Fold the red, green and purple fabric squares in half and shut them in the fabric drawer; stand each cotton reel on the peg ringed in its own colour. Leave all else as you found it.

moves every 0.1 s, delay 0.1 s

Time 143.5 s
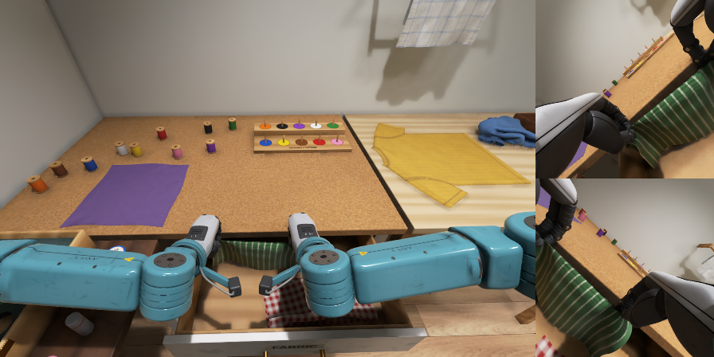C540 R515615327499595532498468595000t509551621i522549625m504563624e589565288 L469615326500595532502532405000t521456621i520439624m506453625e397564281 E500540

R501504483490500499500 L498504483491500500500
R501504481490500500500 L498505481490500500500
R501505480490500500500 L498506481490499500500
R501507481490500499500 L498508482490499500500
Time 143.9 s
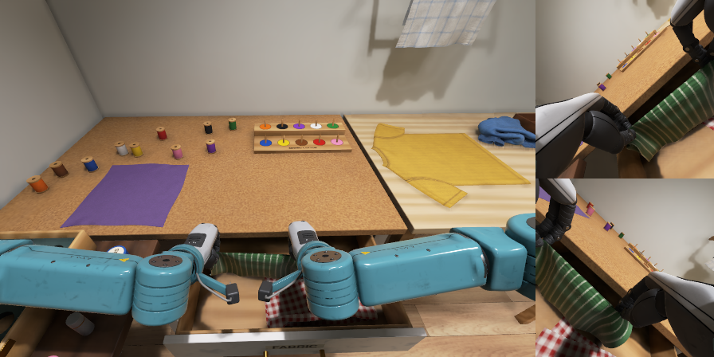C540 R515617319499598520498480598000t509551621i522549625m504563624e589566288 L469617318500598520501520402000t521456621i520439624m506453625e396565280 E500540

R501509482491500499500e500501500 L498509482491500500500
R501510483492501500500e500502500 L498510483492500500500
R501511483492501500500 L498512483492499501500e500501500
R501512484491500500500 L498513484491499501500
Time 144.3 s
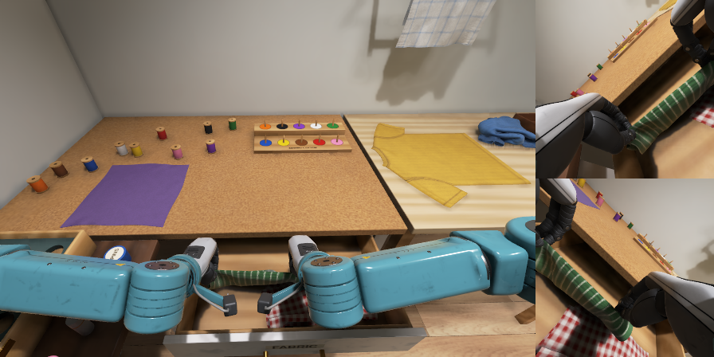C540 R515621311499600507498493600000t509551621i522549625m504563624e589568287 L469621310501600507502507400000t521456621i520439624m506453625e396566280 E500540

R501512484491500499500 L499513485492500500500
R502512486493500499500 L499513486493500500500
R501511488494500500500 L498513488494500500500
R501512489495500500500 L498513490495500500500
